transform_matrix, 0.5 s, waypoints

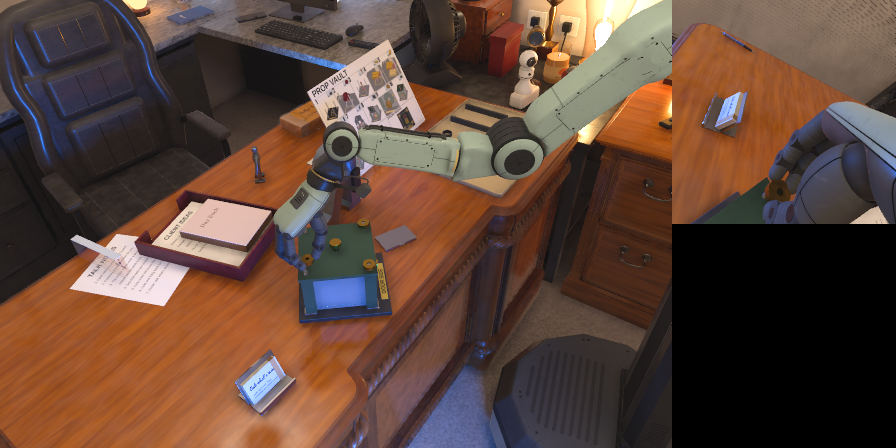R 704 362 180, -3 0 -100, 59 81 -2, 18, tips 20 36 148, 31 74 150, 8 72 150, -13 52 67. Base. Camera 243 1076 983, 36 -67 -65, -91 -41 -8
matrix: -0.805 0.593 -0.026 0.704 0.593 0.805 -0.001 0.362 0.020 -0.017 -1.000 0.180; gripper: 0.018; thumb: 0.020 0.036 0.148; index: 0.031 0.074 0.150; middle: 0.008 0.072 0.150; ring: -0.013 0.052 0.067
base: 0.000 0.000 0.000

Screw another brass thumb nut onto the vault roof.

matrix: -0.811 0.585 -0.017 0.708 0.585 0.811 0.002 0.370 0.015 -0.008 -1.000 0.170; gripper: 0.003; thumb: 0.021 0.047 0.145; index: 0.030 0.067 0.148; middle: 0.008 0.068 0.148; ring: -0.013 0.051 0.067
